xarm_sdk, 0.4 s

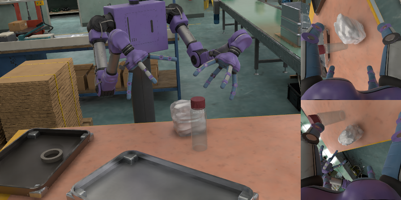R 586 -177 1097, 48 40 -78, -86 40 -32, 195, tips 0 -110 179, 146 0 157, 0 110 179, -146 0 158. L 711 88 1047, 7 -69 -72, -94 20 -29, 195, tips 0 110 179, 110 0 179, 0 -110 179, -110 0 179. Camera 2055 -862 1626, -85 38 -36, 44 90 -9
right.set_servo_cartesian([585.6, -176.8, 1097.3, -157.6, 32.6, -102.5])
right.set_gripper_position(850)
right.move_thumb(0.0, -109.8, 178.8)
right.move_index(146.3, 0.0, 157.1)
right.move_middle(-0.3, 109.9, 178.8)
right.move_ring(-145.8, 0.0, 157.7)
left.set_servo_cartesian([711.4, 88.2, 1047.3, -158.0, -39.0, -116.5])
left.set_gripper_position(850)
left.move_thumb(0.0, 109.7, 178.8)
left.move_index(109.8, 0.0, 178.8)
left.move_middle(0.0, -109.8, 178.8)
left.move_ring(-109.8, 0.0, 178.8)

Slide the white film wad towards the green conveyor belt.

right.set_servo_cartesian([585.6, -176.7, 1097.4, -157.7, 32.8, -102.5])
right.move_thumb(0.0, -110.5, 179.0)
right.move_index(146.9, 0.0, 156.9)
right.move_middle(-0.3, 109.1, 179.3)
right.move_ring(-146.0, 0.0, 158.0)
left.set_servo_cartesian([721.8, 58.4, 1045.8, -175.4, -45.7, -103.5])
left.move_thumb(0.0, 109.8, 178.8)
left.move_index(109.9, 0.0, 178.8)
left.move_middle(0.0, -109.9, 178.8)
